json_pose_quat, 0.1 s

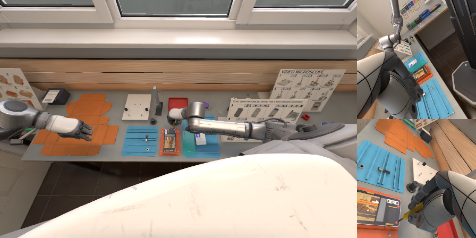R 487 -113 116, 7 1 -100, 66 75 6, 4, tips 17 38 134, 26 59 135, 8 58 135, -11 38 70. L 451 300 273, -6 -16 -98, 31 94 -17, 0, tips 23 -48 87, 19 -52 135, 6 -47 80, -11 -44 71. Base. Head -18 60. Camera 118 -19 828, 47 -16 -87, -31 -95 0
{"right": {"position": [0.487, -0.113, 0.116], "rotation": [0.031, 0.352, 0.935, 0.018], "gripper": 0.004, "thumb": [0.017, 0.038, 0.134], "index": [0.026, 0.059, 0.135], "middle": [0.008, 0.058, 0.135], "ring": [-0.011, 0.038, 0.070]}, "left": {"position": [0.451, 0.300, 0.273], "rotation": [0.015, -0.157, -0.984, 0.086], "gripper": 0.000, "thumb": [0.023, -0.048, 0.087], "index": [0.019, -0.052, 0.135], "middle": [0.006, -0.047, 0.080], "ring": [-0.011, -0.044, 0.071]}, "base": [0.000, 0.000, 0.000], "head": [-0.315, 1.046]}

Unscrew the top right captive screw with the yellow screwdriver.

{"right": {"position": [0.488, -0.113, 0.115], "gripper": 0.000, "thumb": [0.020, 0.055, 0.128], "index": [0.024, 0.050, 0.132], "middle": [0.006, 0.048, 0.130]}, "left": {"index": [0.018, -0.052, 0.135]}, "head": [-0.313, 1.046]}
